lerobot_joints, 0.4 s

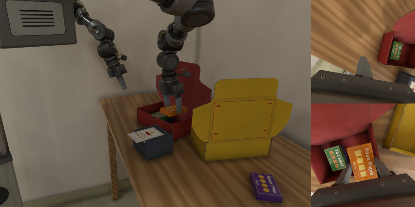R joints 79 11 -116 82 -59 -16 -16, 549 -117 121, 17 -2 -99, -6 -100 1, 64. L joints 81 38 -118 106 -40 -26 -30, 515 216 148, 30 -20 -93, -1 -98 20, 0. Torso joints 895. Base. Camera -111 -777 475, 61 72 -34, 76 -65 0
{"right_j1.pos": 79.5, "right_j2.pos": 11.2, "right_j3.pos": -115.7, "right_j4.pos": 81.8, "right_j5.pos": -58.8, "right_j6.pos": -15.9, "right_j7.pos": -15.8, "right_grip.pos": 58, "left_j1.pos": 80.6, "left_j2.pos": 38.1, "left_j3.pos": -117.6, "left_j4.pos": 106.1, "left_j5.pos": -39.6, "left_j6.pos": -26.4, "left_j7.pos": -30.5, "left_grip.pos": 0, "t1.pos": 895.1, "forward.pos": 0.0, "left.pos": 0.0, "turn_left.pos": 0.0}

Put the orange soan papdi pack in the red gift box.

{"right_j1.pos": 71.8, "right_j2.pos": 4.0, "right_j3.pos": -118.5, "right_j4.pos": 62.9, "right_j5.pos": -51.0, "right_j6.pos": -12.2, "right_j7.pos": -27.5, "right_grip.pos": 53, "left_j1.pos": 80.6, "left_j2.pos": 38.0, "left_j3.pos": -117.6, "left_j4.pos": 106.0, "left_j5.pos": -39.5, "left_j6.pos": -26.4, "left_j7.pos": -30.5, "left_grip.pos": 3, "t1.pos": 895.2, "forward.pos": 0.0, "left.pos": 0.0, "turn_left.pos": 0.0}
